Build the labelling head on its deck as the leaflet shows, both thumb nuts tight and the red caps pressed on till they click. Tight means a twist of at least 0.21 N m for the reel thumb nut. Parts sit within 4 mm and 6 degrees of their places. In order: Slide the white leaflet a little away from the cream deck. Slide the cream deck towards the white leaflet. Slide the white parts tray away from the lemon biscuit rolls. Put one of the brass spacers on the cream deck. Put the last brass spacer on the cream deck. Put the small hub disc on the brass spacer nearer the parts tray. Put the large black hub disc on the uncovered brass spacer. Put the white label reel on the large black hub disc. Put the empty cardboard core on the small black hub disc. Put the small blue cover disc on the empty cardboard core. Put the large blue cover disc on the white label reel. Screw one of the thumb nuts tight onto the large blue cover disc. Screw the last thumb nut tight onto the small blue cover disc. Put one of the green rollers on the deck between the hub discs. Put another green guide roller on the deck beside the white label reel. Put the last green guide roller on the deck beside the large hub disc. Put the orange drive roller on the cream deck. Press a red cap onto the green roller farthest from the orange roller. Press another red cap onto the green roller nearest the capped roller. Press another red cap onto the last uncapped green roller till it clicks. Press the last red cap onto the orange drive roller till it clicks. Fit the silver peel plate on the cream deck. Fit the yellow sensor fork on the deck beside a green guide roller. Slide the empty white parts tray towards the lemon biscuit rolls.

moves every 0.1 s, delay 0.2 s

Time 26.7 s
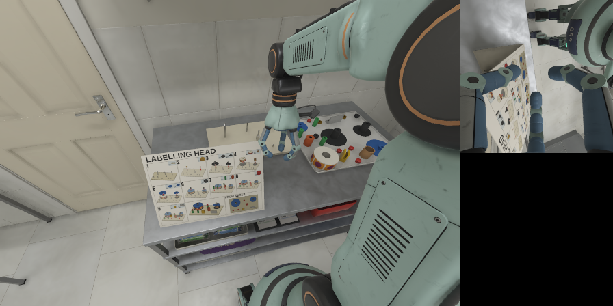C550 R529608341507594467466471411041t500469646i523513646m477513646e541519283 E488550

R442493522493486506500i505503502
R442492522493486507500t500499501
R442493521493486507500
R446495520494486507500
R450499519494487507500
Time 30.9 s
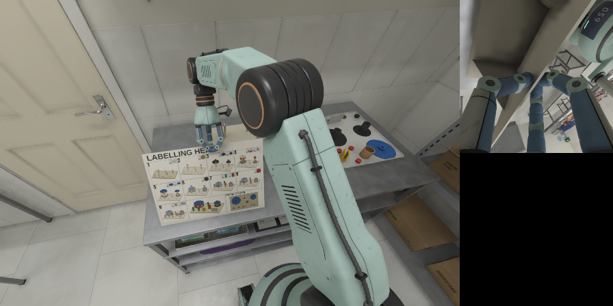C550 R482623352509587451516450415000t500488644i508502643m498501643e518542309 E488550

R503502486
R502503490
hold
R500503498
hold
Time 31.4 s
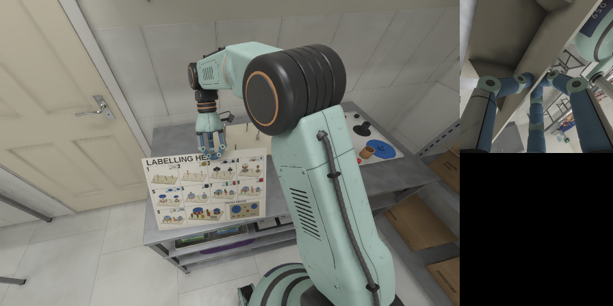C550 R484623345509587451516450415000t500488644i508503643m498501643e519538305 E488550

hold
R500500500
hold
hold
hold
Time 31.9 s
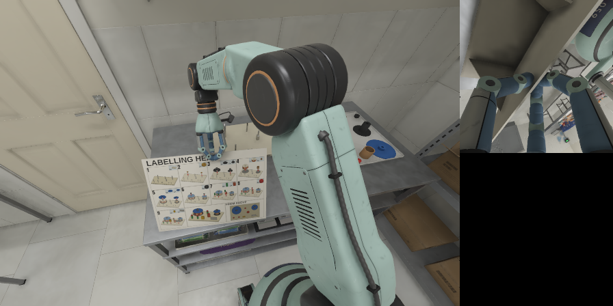C550 R484623345509587451516450415000t500488644i508503643m498501643e519538305 E488550

Rt500512494i484492490m516491488
Rt500502499i497498498m503498498
Rt500498500i502501500m498501500
Rt500496500i504502500m496502500
Ri503501500m496502500
Rm497501500
Rt500501500
Rt500502500i501501500m498501500
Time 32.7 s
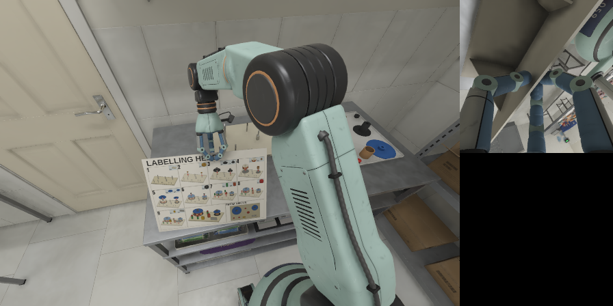C550 R484623345509587451516450415009t500483644i512505644m494504644e519538305 E488550

R500497502t500500501i502502501m492505502
R499489506t500498502i503503502m491505502
R498482509t500496502i503504502m492505502
R498477511i503503501
R498477512i502502501m497502501
R498481511t500499500
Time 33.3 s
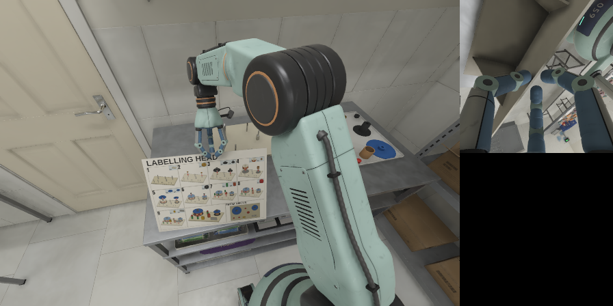C550 R483617347509587451516450415019t500482646i515508645m485509646e519539306 E488550

R499487507t500499500i501501501
R500493503
R500498501
hold
hold
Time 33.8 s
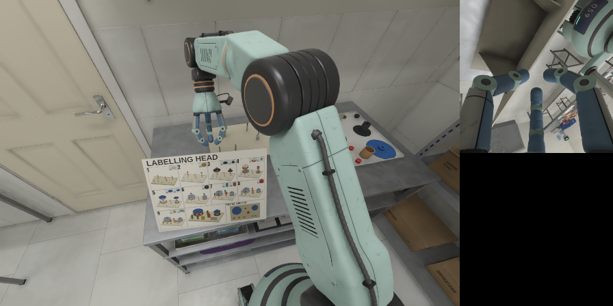C550 R483610352509587451516450415023t500480646i517510647m483510646e519540308 E488550

R502499508501503498500t500504500i496498500m504498500
R504499517503508496500
R506506522507518492500t500504500i495497500m504498500
R507514524511527488500t500504500i495497500m504497500
R508520528512532487500t500504500m504497500
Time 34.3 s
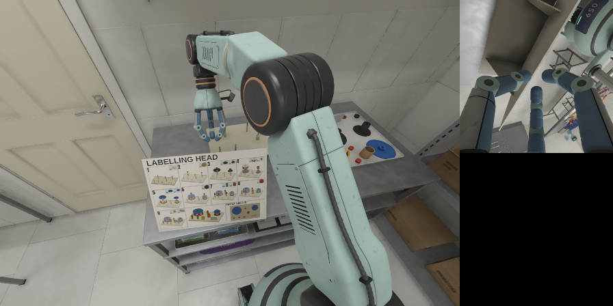C550 R484610358508589454500454411016t500484646i514508647m486508646e519543310 E488550

R509524532512533488500t500502499i497498498m503498498
R510528535513534489500t500509496i487493493m512493493
R509528535513534490500t500503499i495497498m504498498
R509528534512535492500t500508496i490494494m510494494
R510528535512535493500t500508496i489494493m511495494
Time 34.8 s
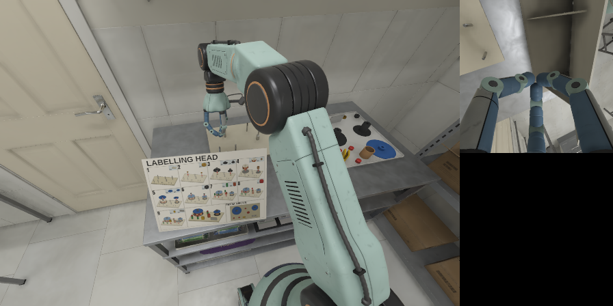C550 R489625378505596473433483428000t500491645i506503645m493503644e521548316 E488550

R510528535512535494500t500496502i503502502m496503503
R509529535512536496500t500499501i500500501m499501501
R508527532512536497500i499500500
R508526529511535498500t500500501i502502501m499501501
R507524525510529500500t500499501i503502501
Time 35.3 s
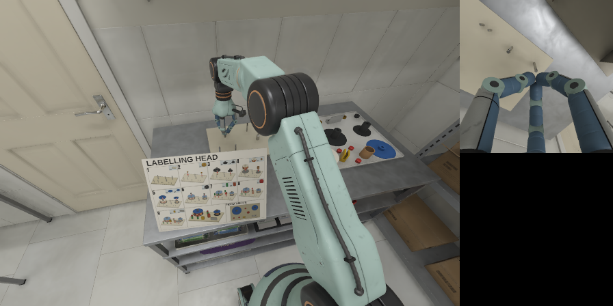C550 R493639395502599490402499478002t500490645i507503645m492504645e522556322 E488550

R506523521508522500500
R504522514504512500500m499501501
R502518509
R501511504
R500504501501500500500
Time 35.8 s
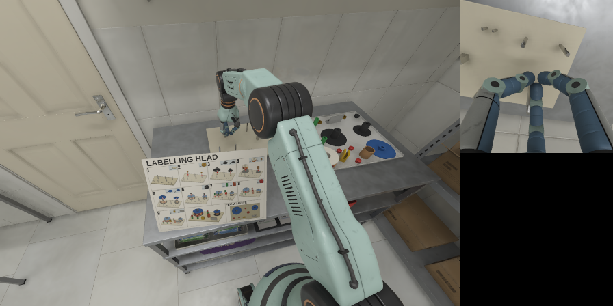C550 R496651405500600499401500512006t500489646i509505646m491505647e523563327 E488550

hold
hold
R503509498
R506519497
R504525498
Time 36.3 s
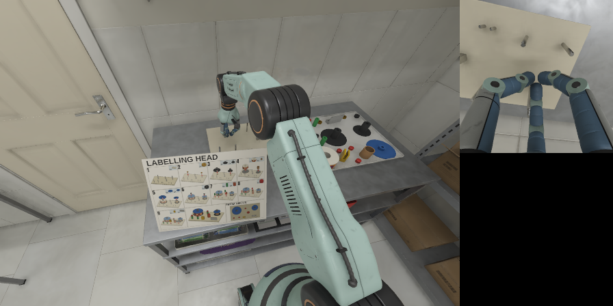C550 R496654405500600500401500512006t500489646i510505646m490505647e523563327 E488550

R501526499
R500527500
R500526500
R500524500
R500520500
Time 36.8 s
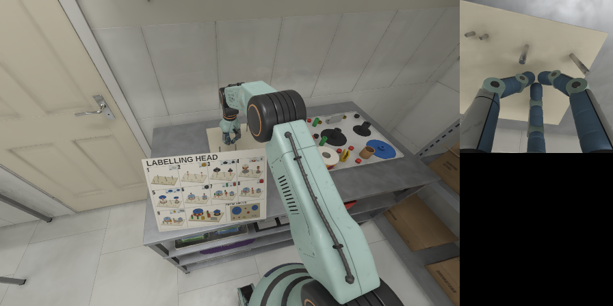C550 R497669404500600500401500512006t500489646i510505646m490505647e523569330 E488550

R500515500
R500511498
R500507495
R500502493
R500499492
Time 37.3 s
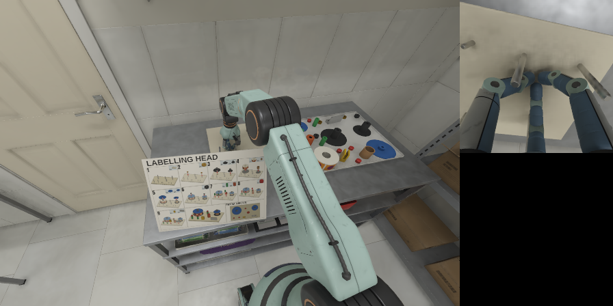C550 R497676403500600500401500512006t500489646i510505646m490505647e522572331 E488550

R500500491
R500500490
R499500487
R499500484
R499500479
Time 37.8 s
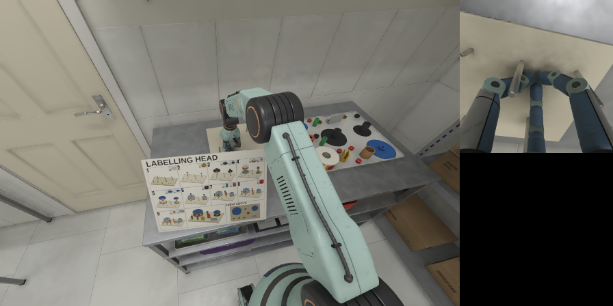C550 R497676400500600501400500510006t500490646i510505646m490505647e522568328 E488550

R499500475
R498500473t500499501
R498500473
R498500476
R497501480
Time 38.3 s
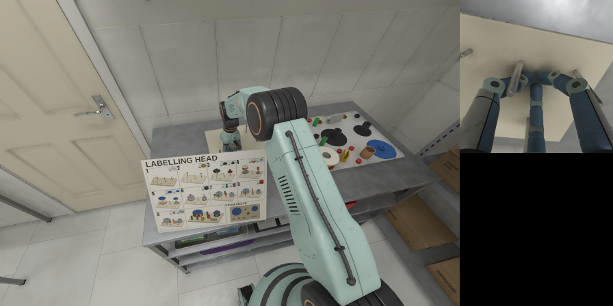C550 R497676395499600500400499508007t500488647i510505646m490505647e522564326 E488550

hold
R498501492t500502499
R499500498t500503498
R500499504
R500496508
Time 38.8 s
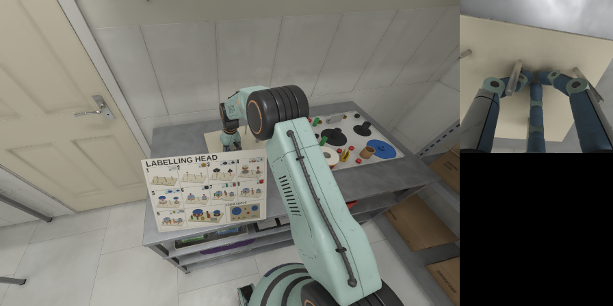C550 R498676394500600499400500509007t500487647i510505646m490505647e522564327 E488550

R500486508t500502499
R500477504
R500472501t500500501
R500471500t500499501
R500473500
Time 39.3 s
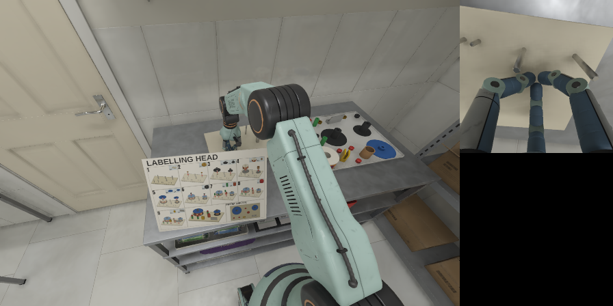C550 R498667397500600500401500511005t500490646i510505646m490505647e523561326 E488550

R500479500
R500489500
hold
hold
hold
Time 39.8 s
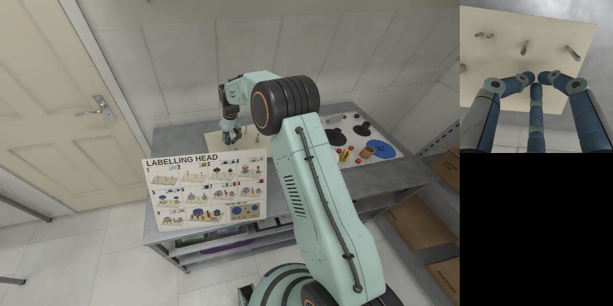C550 R498658397500600500401500512006t500489647i510505646m490505647e524557323 E488550

R507493506
R515487512500498500500
R525490520502488501500
R532496527505478501500
R536500530506476500500
R535502529505479499500
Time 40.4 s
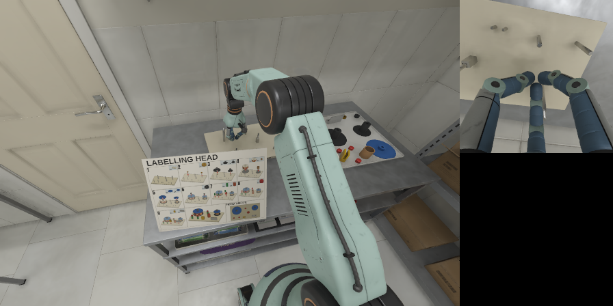C550 R506654404499600503400499499006t500489647i510505646m491505647e530558326 E488550

R531503525504483499500
R526502521504486500500
R520502517504489500500
R515502512503492499500
R508501507502495499500
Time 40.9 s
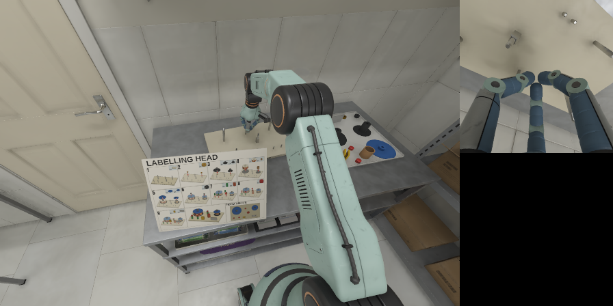C550 R522654418497599510406501465006t500489647i510505646m491505647e537564331 E488550

hold
hold
R500500500
R500502500
R500511500
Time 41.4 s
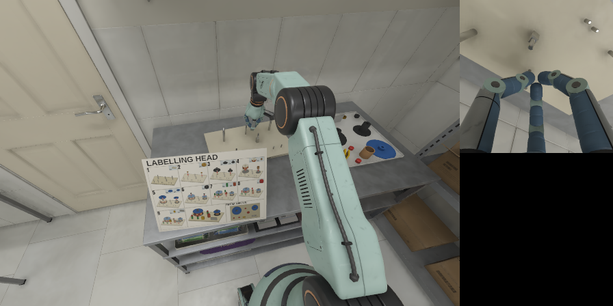C550 R525655421497599512409502460006t500489647i510505646m491505647e538565332 E488550

R500521501
R500527501
R500528500
R500527500
R500524500
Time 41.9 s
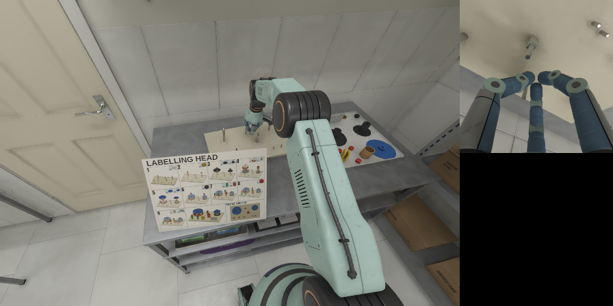C550 R525666421497599512409502460006t500489647i510505646m491505647e538571334 E488550

R500520500
R500515499
R501509496
R502503493
R502500492
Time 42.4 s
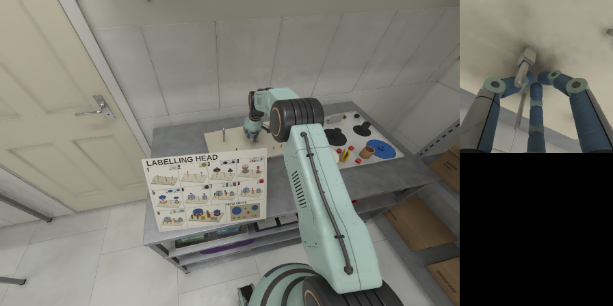C550 R525675421497599512409502460006t500489647i510505646m491505647e538575335 E488550

R502500490
R502500490
R503501488
R505502487
R506503482
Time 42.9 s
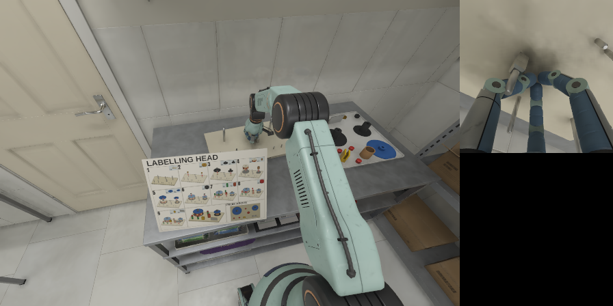C550 R526675417497599513409503458005t500491646i510505646m491505647e538570333 E488550

R508503475t500498501
R510503468t500498501
R512503462
R512503460
R510503461501506501500
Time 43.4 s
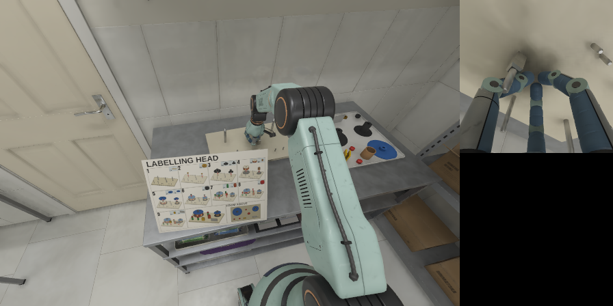C550 R528675410497599511411503455007t500487647i510505646m490505647e539564329 E488550

R510503461t500503500
R510503463t500505499
R509503466t500507498
R507503469t500508497
R506503473t500509497
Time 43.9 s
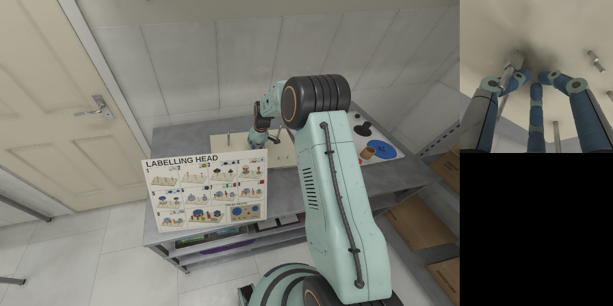C550 R530675399498599510411503454010t500483649i510505646m491505647e540556325 E488550

R504502478t500510496
R503502483t500510496
R501502490t500511496
R500502496
R498500502t500509497
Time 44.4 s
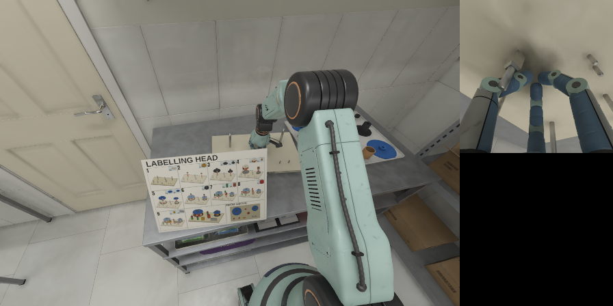C550 R531675396498600510410502455007t500488647i510505646m490505647e540554325 E488550

R497497506
R497488505
R498478503t500501500
R500472501t500496502
R500471500t500495502
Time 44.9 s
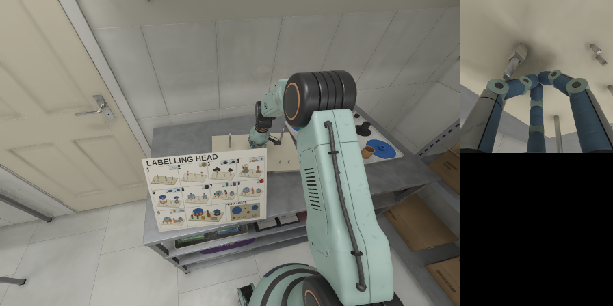C550 R530668400497599512409502459003t500495645i510506646m490506647e540553325 E488550

R500474500t500495501
R500479500
R500488500
hold
hold
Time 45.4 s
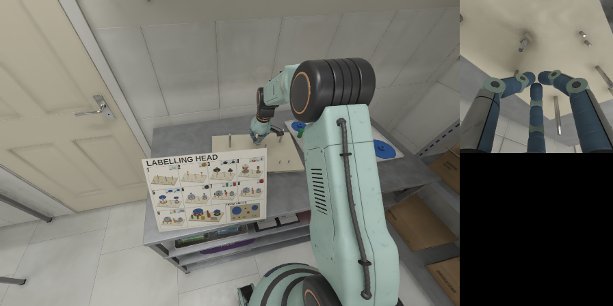C550 R530657400497599512408502460006t500489646i510506646m490506647e541547320 E488550

hold
hold
R509493499500501500500t500493500i505503500m495503500
R521487497500503501500t500482500i516509500m484509500
R535491494499512502500t500471500i525515500m475514500
R547498491498522502500t500469501i532518500m468518500
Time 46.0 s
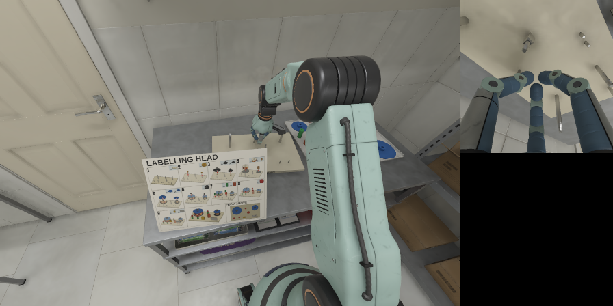C550 R534654399497599512408502462018t500482646i514508646m486508647e543545319 E488550

R555502491497525502500t500465500i532519500m468519500
R558504490497524502500
R559505490498524501500
R559505489498524501500
R559504489497523501500
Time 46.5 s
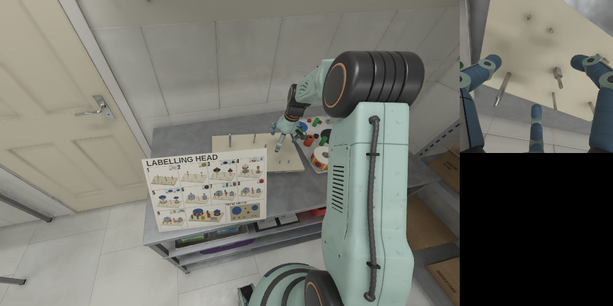C550 R563655395498600509400497504107t500438647i553531647m447531647e556543317 E488550

R559504490497523501500i501500500
R559505491498523501500
R559505490498523501500
R558505490498523500500
R559505490498523500500
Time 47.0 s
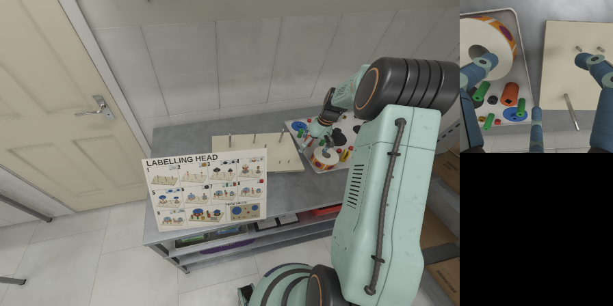C550 R596657389498600506412495547110t500437647i555531647m446532647e572547318 E488550

R559505490498524500500
R558505490498524500500
R559504490499523499500
R558504490499523499500
R554505490498522500500
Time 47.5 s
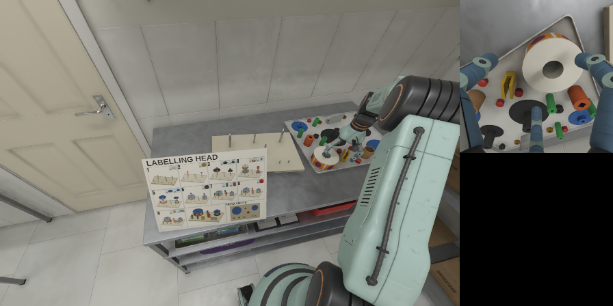C550 R628660384499600503441497581110t500437647i555531647m446532647e588556317 E488550

R550506491498521500500
R544508493499519499500
R535510494499515499500
R523512496500509499500
R513513498500503499500
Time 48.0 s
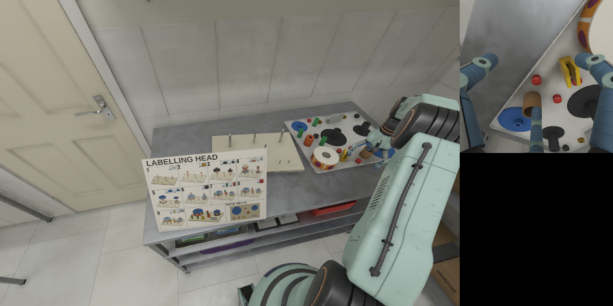C550 R654664380499600500475500597110t500437647i555531647m446532647e602571317 E488550

R506509499
hold
hold
hold
R500511501
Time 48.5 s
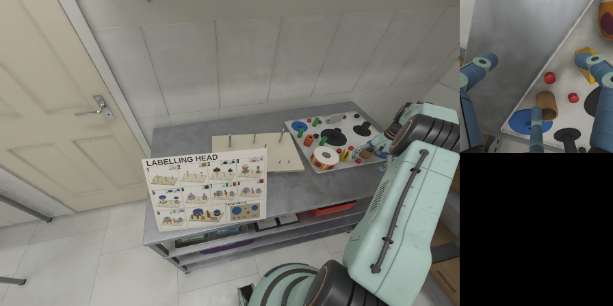C550 R658667379500600500477500597110t500437647i555531647m446532647e605575317 E488550

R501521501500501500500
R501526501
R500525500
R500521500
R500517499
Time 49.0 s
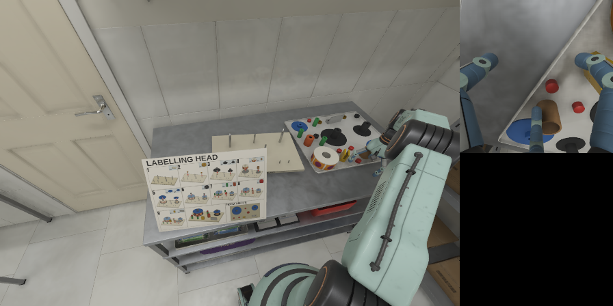C550 R658677380500600500478500598110t500437647i555531647m446532647e606581318 E488550

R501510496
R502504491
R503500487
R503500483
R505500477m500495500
